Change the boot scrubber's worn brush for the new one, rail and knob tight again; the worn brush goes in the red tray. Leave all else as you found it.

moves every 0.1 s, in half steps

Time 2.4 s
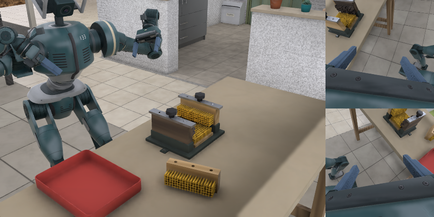C526 R401616562574568503536464414110e304625543 L478621639486564425415531542110e485644728

hold
R500496500 L500496500
R500484500e500484500 L500484500e500486500
R500470500e499468502 L500470500e500470500
R500458500e501460498 L500458500e500458500
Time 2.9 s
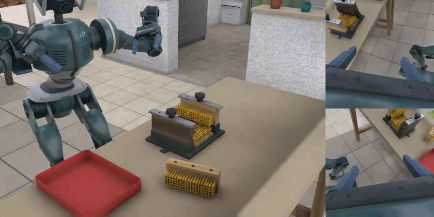C526 R401611562574568502536464414110e304622543 L478616639486564425415531542110e485640728

R500448500e508456496 L500448500e504448501
R500448500e505454497 L500448500e503448500
R500454500e501454498 L500454500e500454500
R500456500e500456500 L500456500e500456500
R500458500e499456502 L500458500e500458500
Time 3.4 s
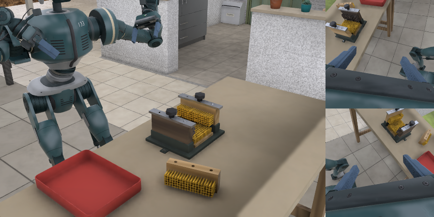C526 R401598562574568502536464414110e306610542 L478603639486564425415531542110e486627728

R500460500e499458502 L500460500e500460500
R500460500e500460500 L500460500e500460500
R500460500e500460500 L500460500e500460500
R500462500e499462502 L500462500e498462499
R500470500e491462505 L500470500e494470501
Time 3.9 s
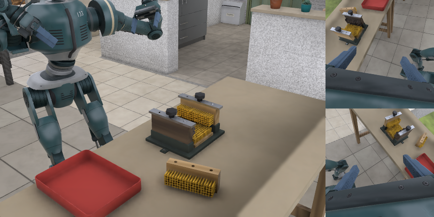C526 R401587562574568503536464414110e305599543 L478592639486564425415531542110e486616728

R500482500e491472505 L500482500e493482499
R500494500 L500494500
hold
hold
hold
hold
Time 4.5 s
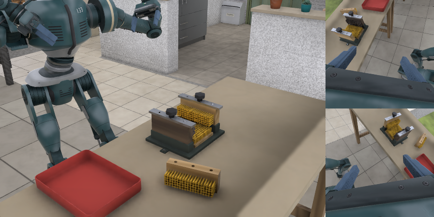C526 R401586562574568502536464414110e304595543 L478591639486564425415531542110e485614728

B503500498
B510501494
B521502488
B533503481
B544504475
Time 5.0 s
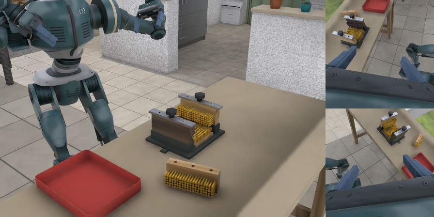C526 R403586556574567500533464413110e306595540 L483591630483564425416531545110e493614719

B552504470
B559504466
B563504463
B566504461
B566504461
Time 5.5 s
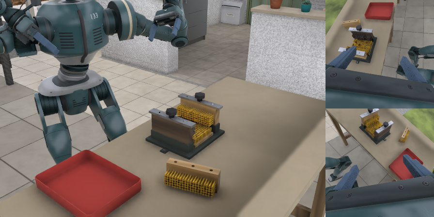C526 R411586529573568490521464409110e312595526 L500591592474564428423531556110e521614679

B564504462
B560504464
B556504467
B549504471
B540503477
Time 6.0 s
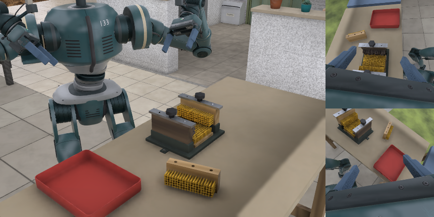C526 R415586501571568481510464407110e317595511 L511591552464564432431530565110e544614636

B530502482
B519502489
hold
hold
hold
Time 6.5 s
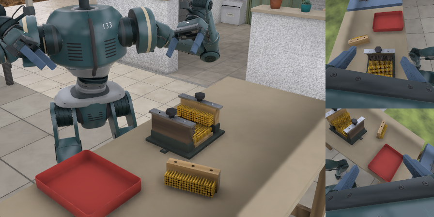C526 R415586494571568479506464407110e318595507 L513591541462564433433531568110e549614624

hold
hold
hold
hold
E508505
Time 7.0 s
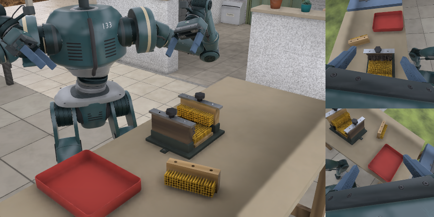C526 R415586494571568479506464407110e318595507 L513591541462564433433531568110e549614624

E532518
E564535
E593551
E605558
E597554
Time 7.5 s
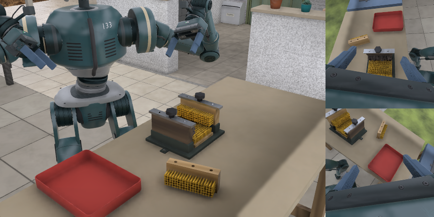C526 R415586494571568479506464407110e318595507 L513591541462564433433531568110e549614624

E570538
hold
hold
hold
hold
hold
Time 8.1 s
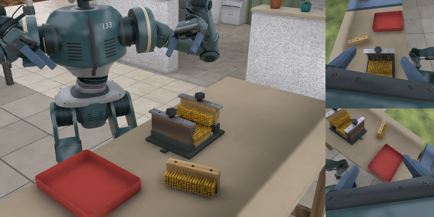C526 R415586494571568479506464407110e318595507 L513591541462564433433531568110e549614624

hold
L500500500500502500460
L496506498503514498460
L491512494507530492460
L487518489509546489500
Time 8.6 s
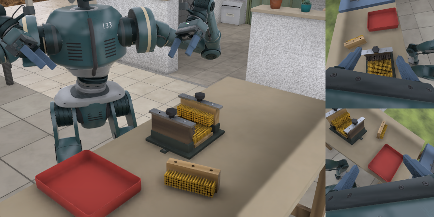C526 R415586494571568479506464407110e318595507 L512593540455568442445530578082e550611623

L485524489511560485500
L486526491511566482500
L487526489509566481500
L489526488506566481500e506326481
L492526489505566479500e491324457
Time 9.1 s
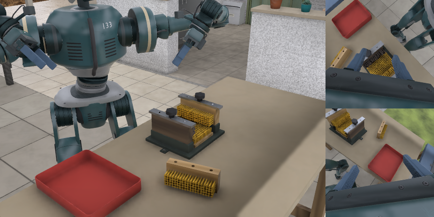C526 R415586494571568478506464407110e318595507 L508600537444581481506527596064e556576621

L491526487504566478500e483358433
L492524486501566477500
L494524485496566478500
L495524484495566479500
L497526482494568478500
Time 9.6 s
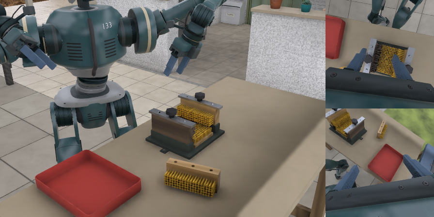C526 R415586494570568478506464407110e318595507 L506607533460591511566520573064e551549600

L497526480492566479500
L496526478487564479500
L498524477484564482500
L497524475483566483500
L496524474482566486500
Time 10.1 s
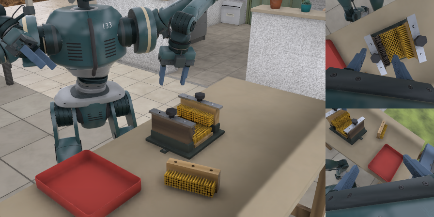C526 R415586494570568478506464407110e318595507 L505614526487598516598510518064e545542584

L494526472481566487500
L493528470479564488500e506520474
L493534473479560491500e513530481
L492544476482552496500
L495546486489532498500
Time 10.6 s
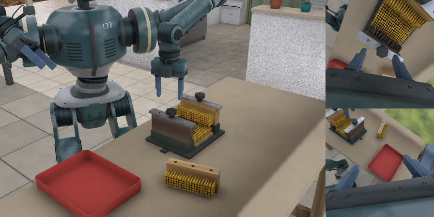C526 R415586494570568479506464407110e318596507 L503624519500600502593501464064e546546577

L499542496494510499500
L500526500
hold
L500500500
hold
L502502499
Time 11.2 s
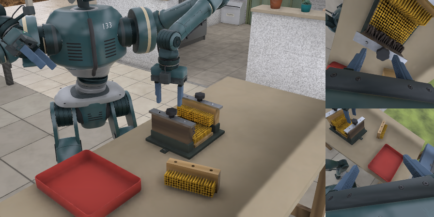C526 R415586494571568479506464407110e318596507 L503628519500600500593500463064e546548576

L506512491
L510522483500502500500
L508528484
L506528491
L502526496
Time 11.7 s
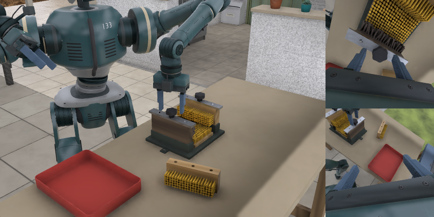C526 R415586494571568479506464407110e318596507 L505634516500600500592500462064e546550573

L500524500
hold
L500504500
L500500500
L500500500500500500460
L500500500500500500460
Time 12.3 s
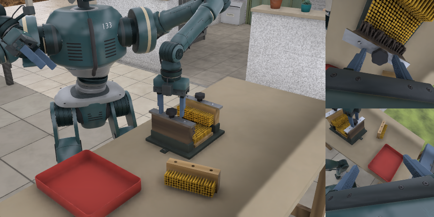C526 R415586494571568479506464407110e318596507 L505637516500600500592500462060e546551571

L500500500500500500460
L500500500500500500460
L500500500500500500460
L500500500500500500462
hold
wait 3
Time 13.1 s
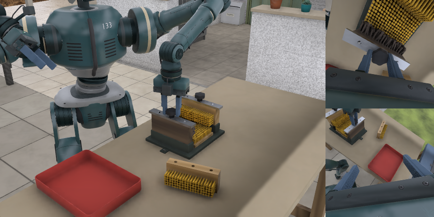C526 R415586494571568479506464407110e318596507 L505637516500600500592500462036e546551571

L500500500500452500500
L500500500500402500500e493488498
L500500500500384500500
L500500500500382500500
L500500500500382500500
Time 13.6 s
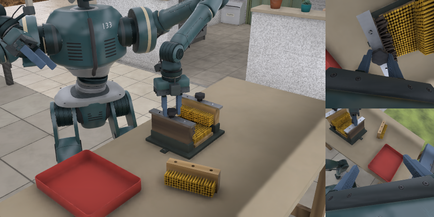C526 R415586494571568479506464407110e318595507 L505637516500600500593500538036e544548571

L500500500500380500500e490486497
L500500500500380500500e500500500
L500500500500382500500e497498500
L500500500500382497500e502504499
L500500500500382497500
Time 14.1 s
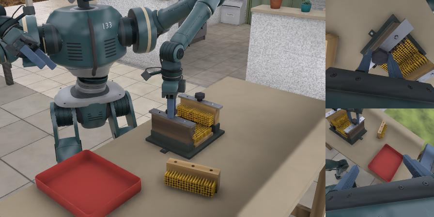C526 R415586494571568478506464407110e318595507 L505637516500600500508500600036e543546571

L500500500500382500500e502504499
L499500498500382500500e503504500
L499500498500380500500e502504499
L499500498500380500500e500500500
L499500498500382500500e497496500
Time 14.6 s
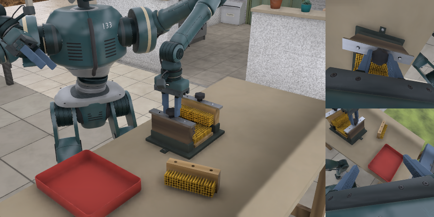C526 R415586494571568479506464407110e318595507 L505637516500600500414500551036e543546571

L499500498499382498500e502502499
L499500498499380498500
L499500498499382498500e499500498
L500500497499382498500e500500500
L502500499500382497500e496496498
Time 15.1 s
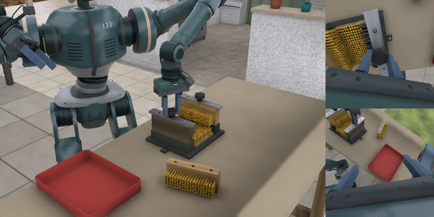C526 R415586494571568479506464407110e318595507 L504637516499600500415499448036e543546571

L502500499500380497500e499500498
L502500499500382497500
L502500499502380499500e500500497
L502500499502380499500e500500497
L502500499502380499500
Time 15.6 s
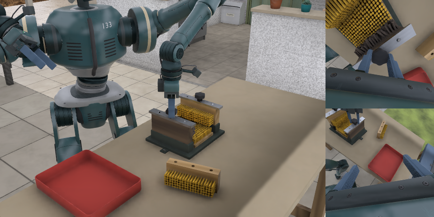C526 R415586494571568479506464407110e318595507 L504637516500600499509499400036e543546571

L500500500502390499511e482478493
L500500500502432499500
L501500502502474499500
hold
L500500500500508500500
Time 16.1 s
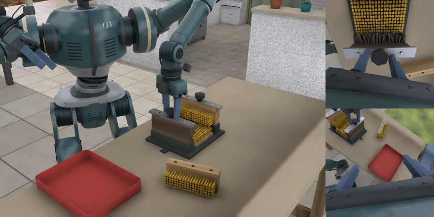C526 R415586494571568479506464407110e318595507 L505637516500600500558500419047e540543570

L500500500501550502500
L500500500501596502500e516524505
L500500500500616500500
L500500500500618500500
L500500500500622500500e517524503
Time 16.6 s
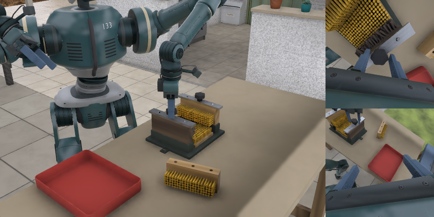C526 R415586494571568479506464407110e318596507 L505637516500600500482500402047e543547571

L500502500501620502500
L500500500501620502500
L499500498498620501500e511520505
L500500500498620501500
L500500500500620500500
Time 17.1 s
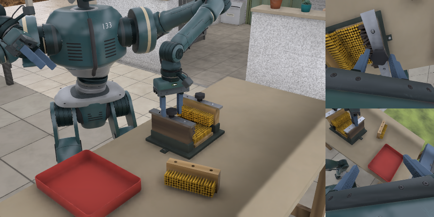C526 R415586494571568479506464407110e318596507 L505637516500600500404500473047e547553572

L500500500500622500500e508516501
L500500500500622500500
L500500500500620500500e500500500
L500500500501620502500
L500500500501620502500
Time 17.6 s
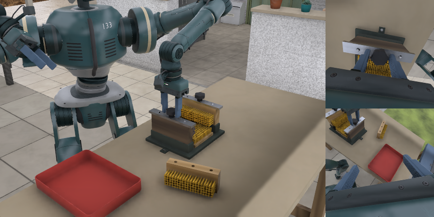C526 R415586494571568479506464407110e318595507 L504637516500600500434500575047e548555572

L500502500500620500500e500500500
L500500500500620500500
L500498500500620500500
L500500500500620500500
L500500500500618500500e496490498
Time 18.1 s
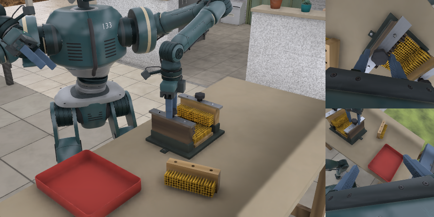C526 R415586494571568479506464407110e318596507 L505637516500600500538500592047e548556572

L500500500501620502500
L500500500501620502500
L500502500500620500500
L500500500500612500460e494490499
L500500500500568500460
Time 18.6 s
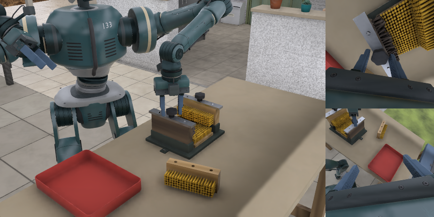C526 R415586494571568478506464407110e318595507 L505637516500600500600500508047e548554572

L500498500500524500460
hold
L500500500
L500500500500500500462
hold
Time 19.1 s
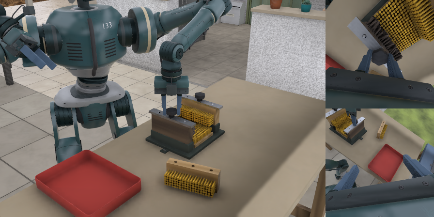C526 R415586494571568479506464407110e318595507 L505637516500600500600500497036e548554572

hold
L500500500500492500500
L500500500500452500500
L500500500500406500500
L500500500500384500500e490484497
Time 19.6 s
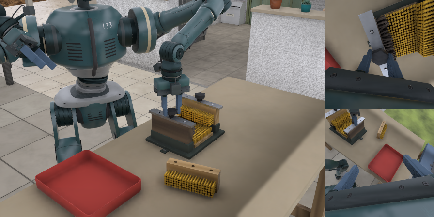C526 R415586494571568479506464407110e318595507 L505637516500600500591500542036e547552572

L500500500499380498500
L500500500499380498500e490484497
L500500500502380499500
L500500500500380500500
L500500500500380500500
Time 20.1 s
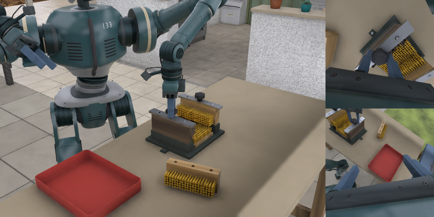C526 R415586494571568479506464407110e318595507 L505637516500600500502500600036e544547571

L500500500502378499500e496494498
L500500500502380499500e502504499
L500500500500380500500e500502500
L500500500500378500500e500500500
L500500500500380500500e499498498
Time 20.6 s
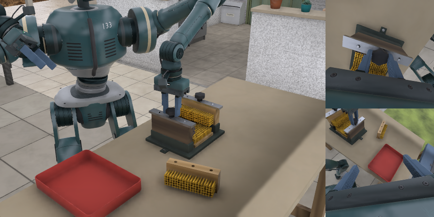C526 R415586494571568479506464407110e318595507 L505637516500600500411500546036e543546571

L500500500500380500500e502504499
L500500500500378500500e497498500
L500500500500378500500e500502500
L500500500502382499500e499500498
L500500500500380497500e500502497
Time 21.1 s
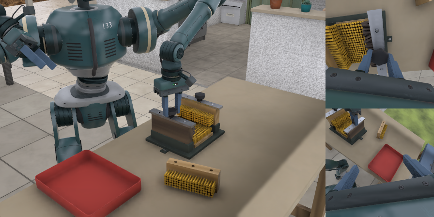C526 R415586494571568479506464407110e318595507 L505636516499600500420500440036e543546571

L500500500500378497500e500502497
L500500500502380499500e498496497
L500500500502382499500e499500498
L500500500502380499500
L500500500502378499500e486484495
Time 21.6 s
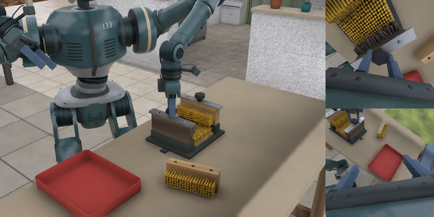C526 R415586494571568478506464407110e318595507 L505636516500600500519500402036e542545571

L500500500502388499511
L500500500500430500500
L502500499500474500500
L500500500
hold
L500500500500500500500
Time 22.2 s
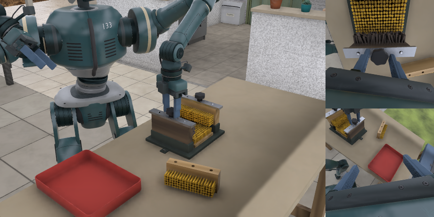C526 R415586494571568479506464407110e318595507 L505636516500600500558500419047e540542570

hold
hold
L500500500500550500500
L500500500500600500500e518522504
L500500500500618500500
L500500500500620500500e518526504
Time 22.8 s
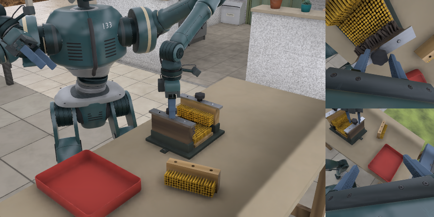C526 R415586494571568479506464407110e318595507 L505636516500600500493500400047e543546571

L500500500500620500500
L500500500501620502500
L500500500500620500500e513522501
L500500500500618500500
L500500500500620500500
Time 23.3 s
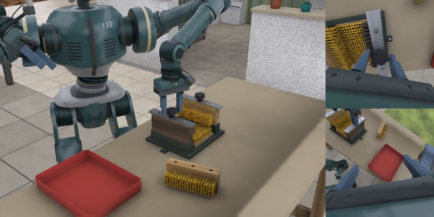C526 R415586494571568479506464407110e318595507 L505636516500600500407500463047e546551571

L500500500500620500500e510520503
L500500500500620500500
L500502500501620502500
L500500500501622502500e499498498
L500500500500620500500
